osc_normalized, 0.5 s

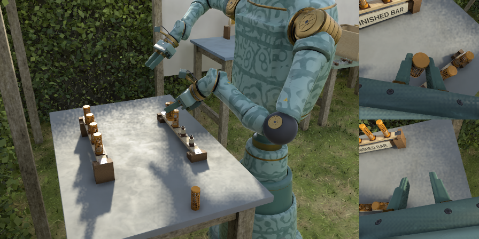R 410 -349 220, 75 13 -65, 16 -99 -1, 38. L 418 -18 155, 60 -54 -60, -67 -75 0, 25. Base. Camera 740 1080 661, -28 -86 -44, -95 31 0

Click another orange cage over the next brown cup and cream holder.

[0.000, 0.000, 0.000, 0.000, 0.000, 0.000, 0.30, -0.275, -0.017, -0.143, 0.001, -0.007, -0.070, 0.98, 0.000, 0.000, 0.000]
